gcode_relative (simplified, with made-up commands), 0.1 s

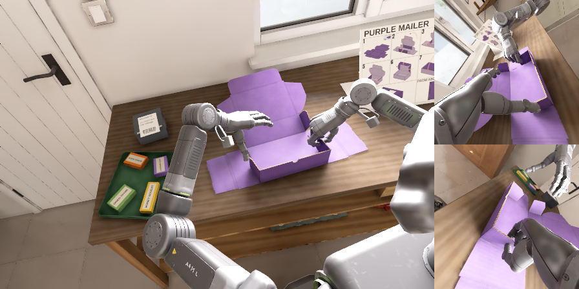R 506 -167 31, 0 1 -100, 17 99 1, 0, tips 17 42 104, 19 56 107, 7 45 63, -10 43 56, -22 42 51. L 553 80 130, 3 -14 -99, -18 97 -14, 96, tips 68 -6 115, 24 -136 103, 4 -139 108, -14 -135 103, -32 -125 84. Base. Camera 37 274 770, 65 -12 -75, -33 -93 -14

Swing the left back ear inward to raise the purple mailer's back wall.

T2 G91 G1 X0.0 Y0.0 Z0.0 A0.0 B0.0 C0.0 S38.6
T2 M100 (thumb) -19.5 -20.0 -10.3
T2 M100 (middle) 0.9 1.3 1.0
T2 M100 (ring) -0.9 1.1 2.0
T2 M100 (little) -1.7 -0.4 0.5
